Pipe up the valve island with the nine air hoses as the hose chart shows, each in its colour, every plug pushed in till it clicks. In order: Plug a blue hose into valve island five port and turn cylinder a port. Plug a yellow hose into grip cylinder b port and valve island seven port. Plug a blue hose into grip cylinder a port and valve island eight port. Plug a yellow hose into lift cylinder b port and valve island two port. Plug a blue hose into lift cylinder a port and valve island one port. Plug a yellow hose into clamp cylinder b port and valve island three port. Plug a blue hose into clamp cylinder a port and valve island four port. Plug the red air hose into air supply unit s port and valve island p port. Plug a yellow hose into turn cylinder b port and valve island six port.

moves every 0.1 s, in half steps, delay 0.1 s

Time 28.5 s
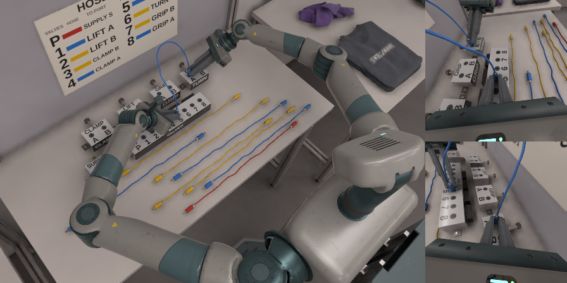C560 R502786493430567475467500594013e622729465 L491786443545567558578501438013e448731319

hold
R500496496500500500511 L500498496500500500511
hold
hold
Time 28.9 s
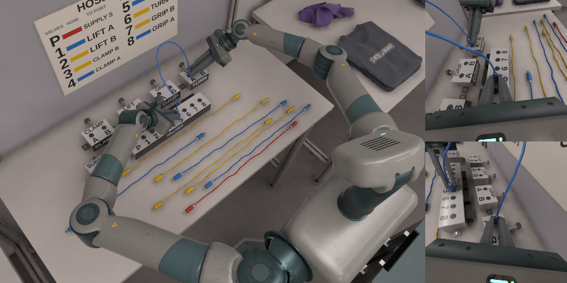C560 R502785493430567475467500594024e622729465 L491786443545567559578502438024e448731319

R502498498
R504496500 L498496494
R512488502 L490482486
R524476506 L481462472
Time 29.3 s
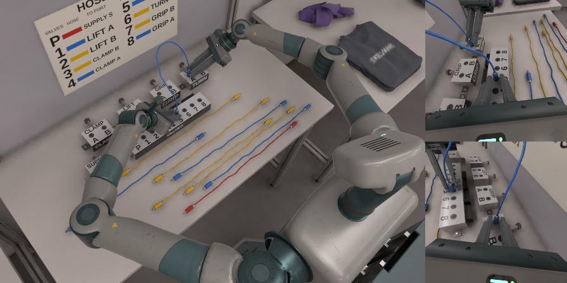C560 R502785493430567475467500594024e622729465 L491786443545567558578501438024e448731319

R538458511 L467438455
R548444513502498498500 L461414445496502504500
R552432515504498492500 L455394439490502510500
R552424515508496486500 L459390433482504518500
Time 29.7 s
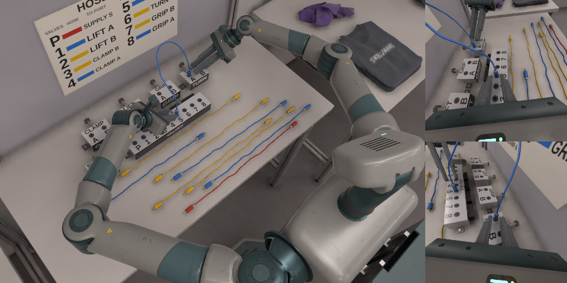C560 R507781495430567475467500594024e626726466 L487778438545568558578502438024e445727314

R546422513514494476500 L466402421473504525500
R544426509519492468500 L472424409467504531500
R542432501523490460500 L478448402463504533500
R544442493525490456500 L480466398461504533500
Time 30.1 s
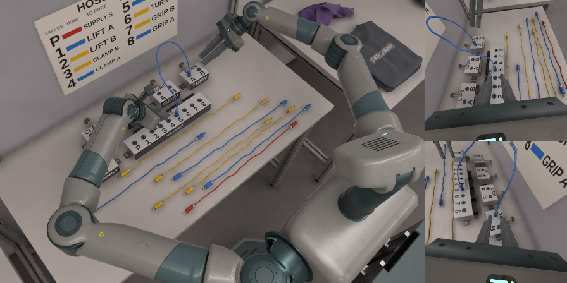C560 R514769498438575478464498593024e629716468 L481763427538579549577503436024e442711309

R548452485527490455500 L482482396461504533500e502416498
R552462479527492455500 L486490396461504535500e504426500
R557472473527492455500 L486494396461504535500e506432502
R561478467527490455500 L488498396461504535500
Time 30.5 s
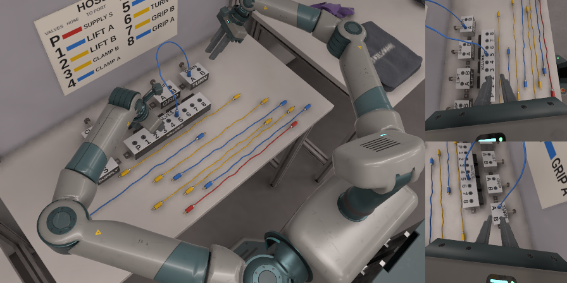C560 R521761496458590486458494591024e627704468 L478759411523592532575504434024e441698307

R561486463527490455500 L488502396461504535500
R559492461527490455500 L488506396461504535500
R557496459527490455500 L488512396463504533500
R557500459527490455500e462460491 L490518398463504533500
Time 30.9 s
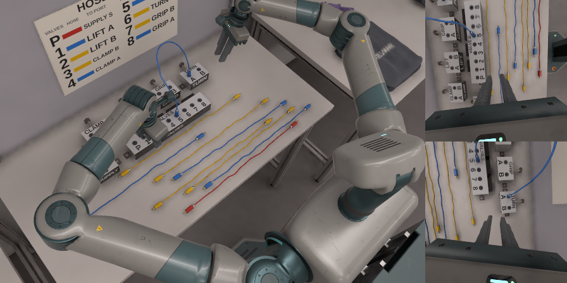C560 R531759491481598499452492587024e625695467 L476759395505599513573505432024e442689307

R557504459527490455500e462460489 L490528400463504533500
R555510461525490454500 L490536406461504535500
R555518461525490454500 L490548412461504535500
R551526465525490454500 L488560422463504535500
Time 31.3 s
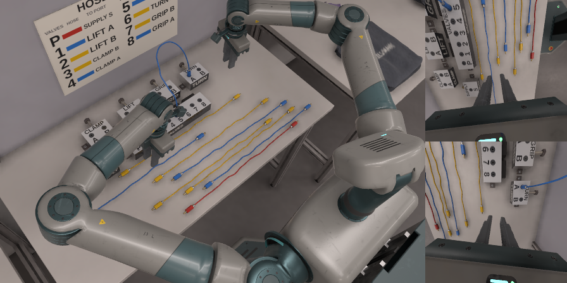C560 R539760485505599513445492583024e621688466 L475763380488599493571504429024e444685309

R545538469527490455500 L483570438463504533500e521518570
R537546473527492457500 L473576459463504533500
R530554479527492457500 L456574489463504533500
R524564482525492456500 L442568521465504533500
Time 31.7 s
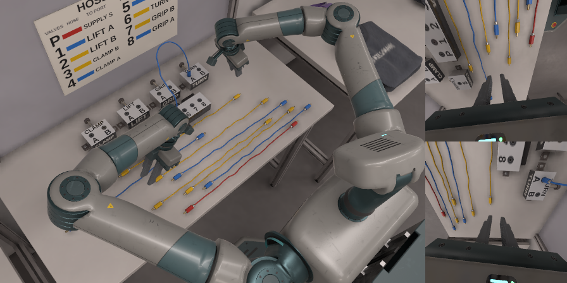C560 R547766480530591529439494579024e609687464 L471775369468590472568502427024e448689323

R518574486525490458500 L425556553467504531500
R514580488521492464500 L419546570473504527500
R512578488517494472500 L420534578480502520500
R508568492 L431526575490502514500
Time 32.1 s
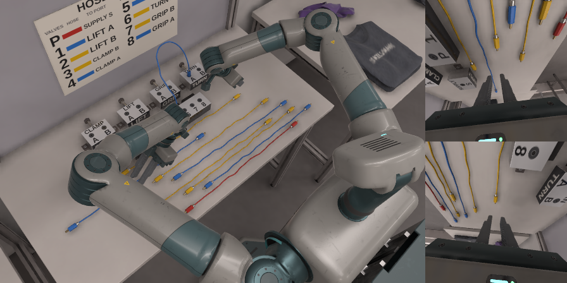C560 R550778478547578542434499575024e596695460 L460784377454578458567500426024e455696339

R504552494 L447516559
R504538496 L463510541500502504500
R502522496 L478504524
L490502512
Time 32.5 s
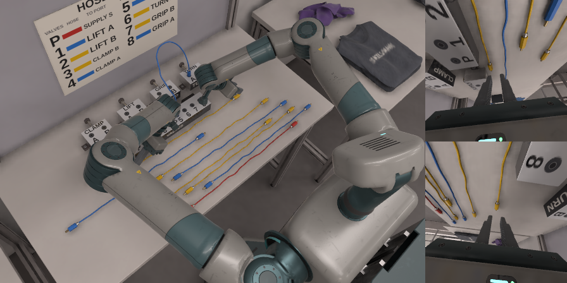C560 R550786477550574545434500575024e593699460 L452787385450574455567500426024e459699344

hold
hold
hold
hold
R502510498 L500510498
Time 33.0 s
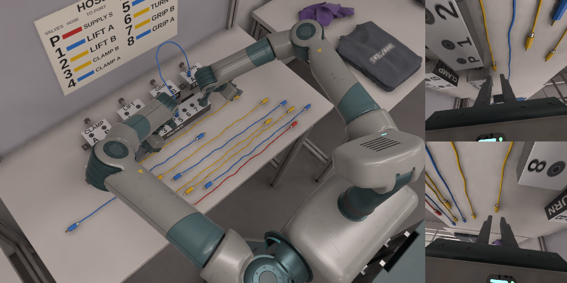C560 R551788477550574545434500575024e593700460 L450788387450574455566500425024e459699345

R502522498 L500524500
R502538498500498498500 L498540500
R500548498 L498548500
R500546498 L498548500
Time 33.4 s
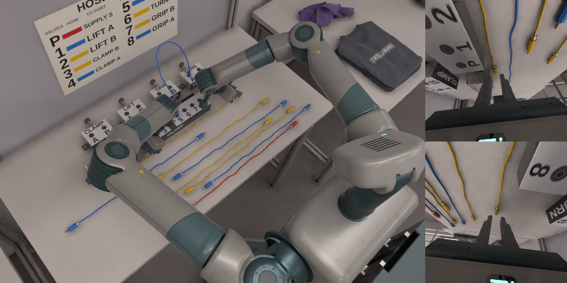C560 R551791477550574545433500575024e592702459 L450790387449574455567500425023e459701345

R498540498 L498556498
R494526500 L498556498
R494516500500500500500
hold
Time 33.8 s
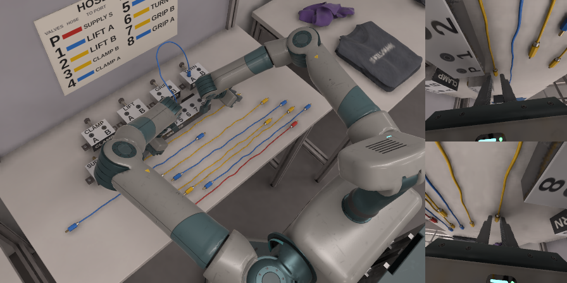C560 R551798477550574545433500574024e590707459 L451796388448572455566502425024e461704348

R500496496500500502477 L500500496502502494477
hold
L502498492500500498500
hold
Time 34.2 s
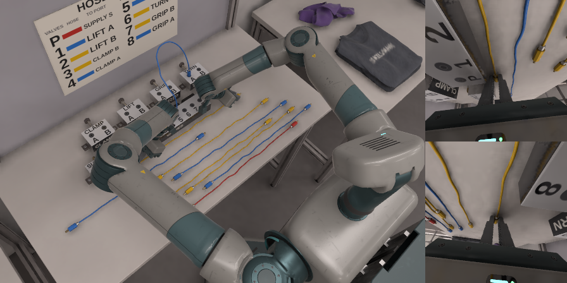C560 R551798477550574545433500574013e591707459 L450798388449574456566500425013e460706346

L500498494
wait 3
R498484496 L504482496
R494470494 L508462500
R490446490500500502500 L514430506502498498500
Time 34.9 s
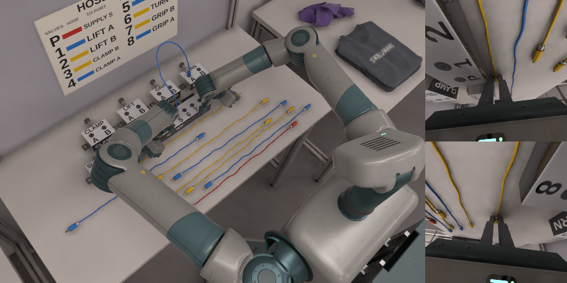C560 R550797477550574545433500574013e591706459 L450797388450574456566500425013e460705346

R492428488498502506500 L518402510506498496500
R494412490492504512500 L518382512508496488500
R496400494486508518500 L516368510512496482500e483416462
R498396496480512522500 L512364508517492472500e483398452
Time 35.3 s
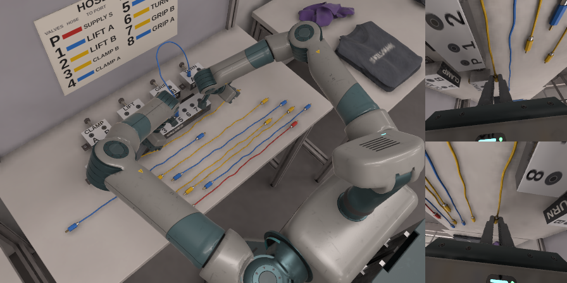C560 R549788475548576544434499575013e593700460 L452785389452576457567500425013e459698345

R498396496473516527500 L512364506521490466500e481398442
R498400494469518529500 L512368508521486460500e481414438
R498402494467518531500 L514372510523486456500e481434440
R498404496467518531500 L514376518521484456500
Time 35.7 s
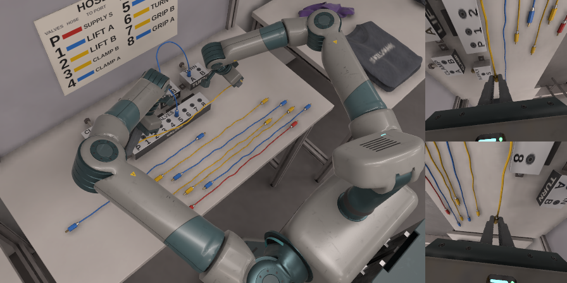C560 R549772475540587530439500580013e604691463 L454764391467587463570496429013e456682336

R498404496467520531500e566466509 L513382526523484456500
R500404498469522531500 L513390538523482458500
R500404500469524531500 L513402550523482458500
R498406500471524533500 L511416562525480460500
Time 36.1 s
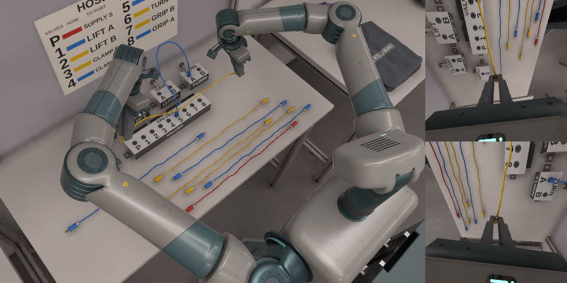C560 R548758475526596510448505585013e615685465 L456746395492596473574488434013e454675328

R494408502471526533500 L509432574527478463500
R488412502475526536500 L508452586529478467500
R478418500477526538500 L508468594531476469500
R460428491481526540500 L514482602535478473500
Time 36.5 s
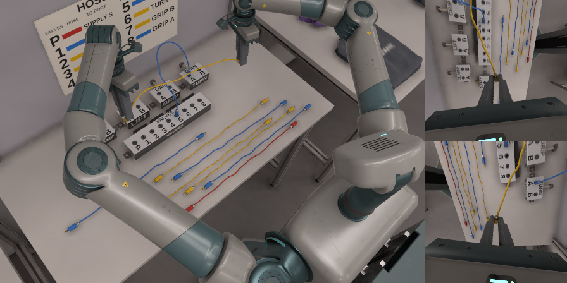C560 R547743475509599493458510590013e625683465 L457734406515598486578480441013e455675330

R442440483483526542500 L520490608537476475500
R421458470487524542500 L534496619540478479500
R405476460489522544500e506518504 L545498629542478483500
R393498452493522544500e504524504 L557500635544480485500
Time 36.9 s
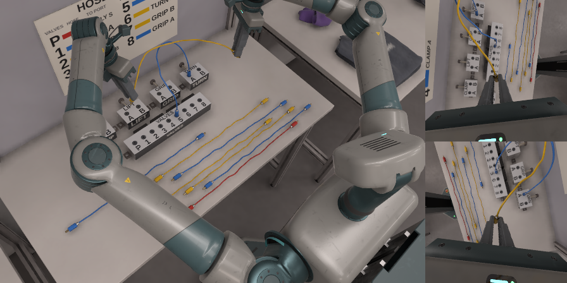C560 R539734474486598484469511594013e631683466 L460732423529595507582479447013e456679335

R389516448495520546500 L565500639544482489500
R393536446497520548500 L571506639546484491500
R401550446499518548500 L573512637548484493500
R415562448501516548500 L571524635550486493500
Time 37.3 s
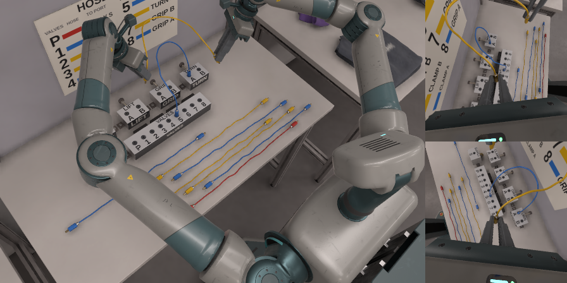C560 R522735467462591484478508597013e632687467 L469732445534589531586484451013e458685340

R427572451501514548500 L567540629548488495500
R443582459501512546500 L558562615546490495500
R459590467501510542500 L548586599542492497500
R474598477501506532500 L537610573534494499500
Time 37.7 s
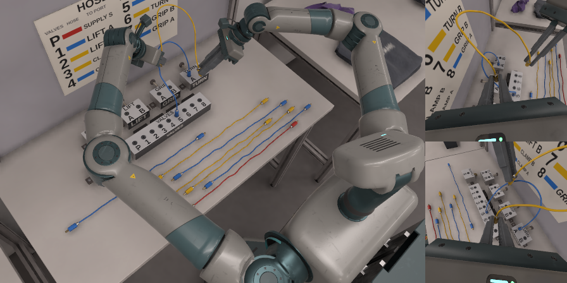C560 R510746460439579489485503599013e636698468 L479738466533577554589494454013e459694344

R486604484502504522500e516574498 L523626546524496498500
R494604488502502514500e506560498 L514632524
R498598492 L506628508508498500500
R500588494 L504616500
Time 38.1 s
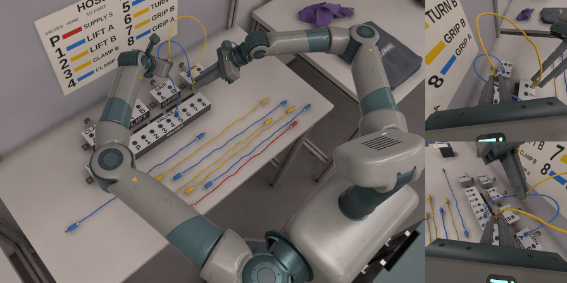C560 R507762458428569491488500599013e640709468 L483756476533568565590499456013e460708346

R500572496 L502596496
R500556496 L502574496
R502540496 L502554496
R502524496 L502532496
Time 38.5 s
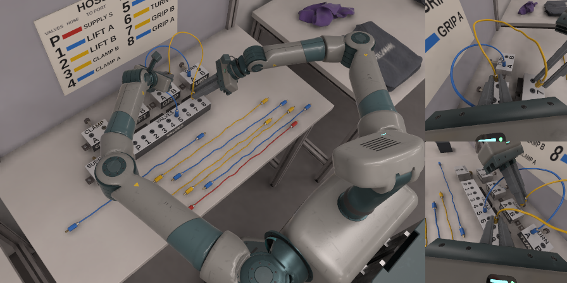C560 R506775457427568491488500599013e640717468 L483774476532567567590500456013e461720346

R500512498 L500516496
hold
hold
R500498496
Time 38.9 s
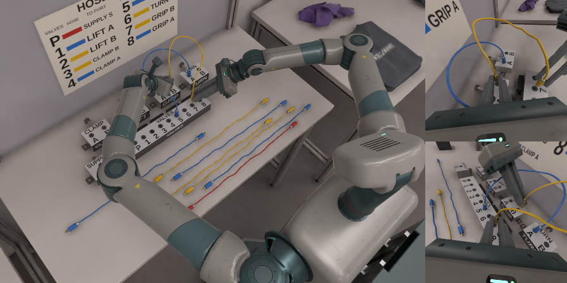C560 R507778457427568491488500599013e640718467 L483778476532567567590500456013e461722346

hold
hold
hold
hold
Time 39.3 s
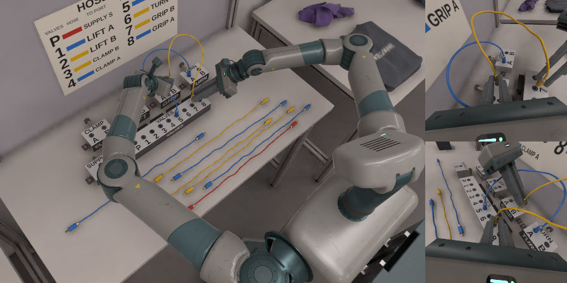C560 R507778457427568491488500599013e640718467 L483778476532567567590500456013e461722346

R500502494500500502500 L500502498502500498500
R500508492500500506500 L500508498
R500514492 L502514498504500498500
R500516494 L502516498
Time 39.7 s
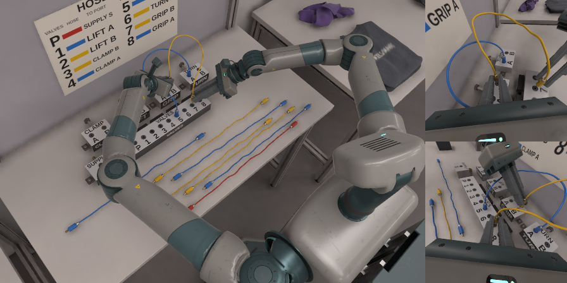C560 R507778457426567491488500599013e640718467 L483778476533567567590500456013e462723346

R500514496 L502516496
R500516496 L500518496
R500518496 L500518496
R500520498 L500520496
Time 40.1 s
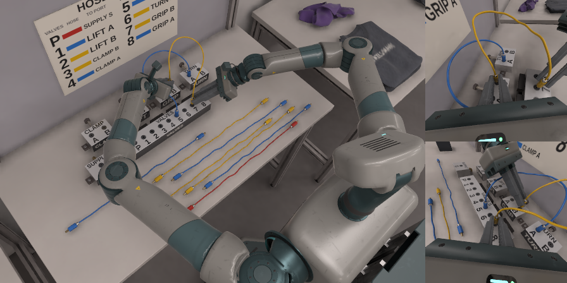C560 R507782456425566491488500599013e641721467 L483782476533566568590500456013e462726346

R500524498 L500522496
R500530496 L500530496
R500538496 L500538496498500500500
R500540496 L500542496
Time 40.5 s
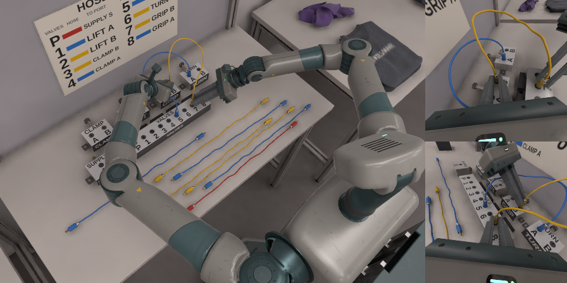C560 R506783457424565492488499599013e641722467 L484783476533565568590500456013e462727346

R500540496e488508500
Re486506500 L500538498
hold
hold
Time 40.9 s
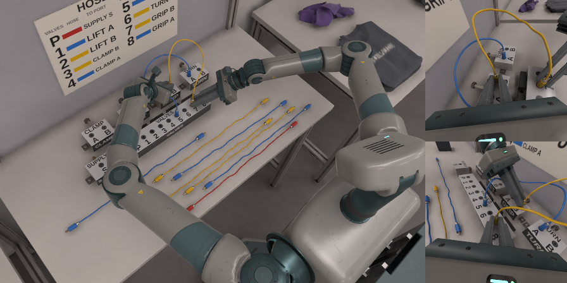C560 R506785457423563492488499599013e641724467 L484785476533564569590500457013e463730346

hold
hold
hold
R502518496 L500518496
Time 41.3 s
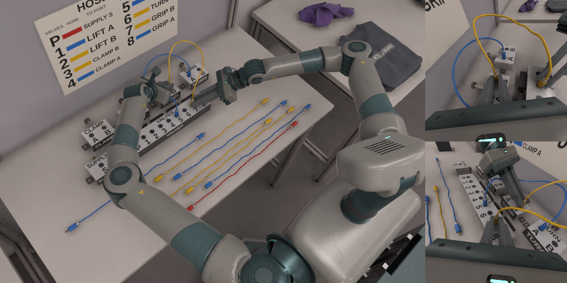C560 R506785457423563492488499599013e640724467 L484785476533564569590500456013e463730346

R502508496 L500506496
R502500496 L500500496
R502496496 L500496496
hold
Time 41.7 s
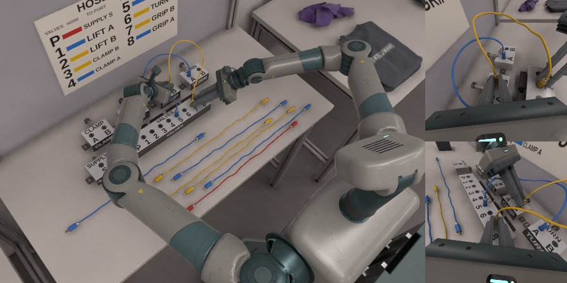C560 R506785457424564491488499599013e640723467 L484785477534565568590500456013e463729346

hold
L500494494
hold
hold
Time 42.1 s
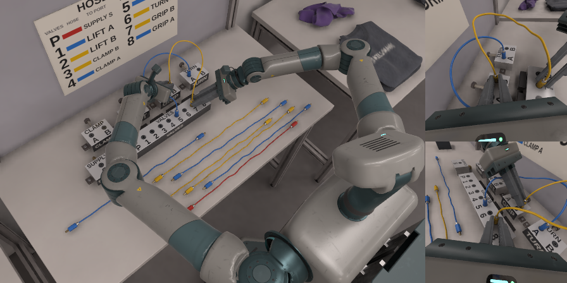C560 R506785457425566491488500599013e640723467 L484785477533566568590499456013e463728346

R502496496
R502496496500500500511 L500494494500500500511
hold
hold
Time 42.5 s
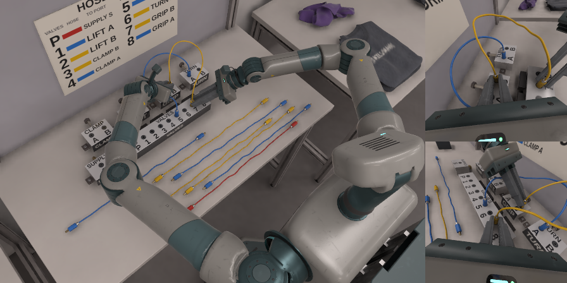C560 R506785457425566491488500599024e640722467 L483785476533566568590500456024e462727346

hold
R500498498 L500498496
R508490498 L494488486
R518480498 L489470472
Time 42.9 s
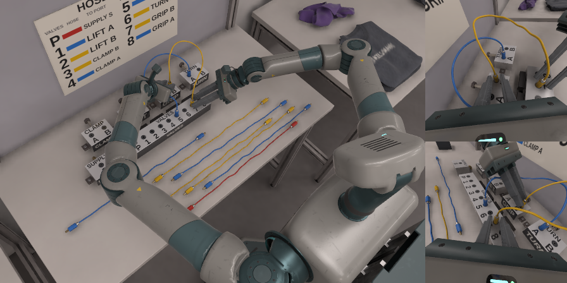C560 R507785457425566491488500599024e640722467 L484785476533566567590499456024e463727346

R532464501 L479444454
R544452501 L473418439500500502500
R550438503502498496500 L469394431496502504500
R552428501504498494500e538448501 L467378429492502506500
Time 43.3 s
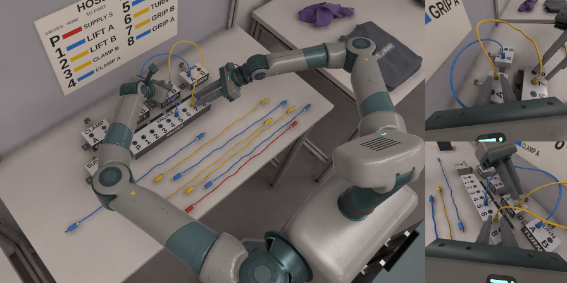C560 R511781457425566491488500599024e645720467 L481778471533566568590500457024e457723340

R550422503506496488500e532444501 L467370429486504510500
R548418503508494482500e516434502 L465370425480506514500
R546414501511490472500 L460382411474506519500e485384474
R544412501515488466500 L452398395468508523500
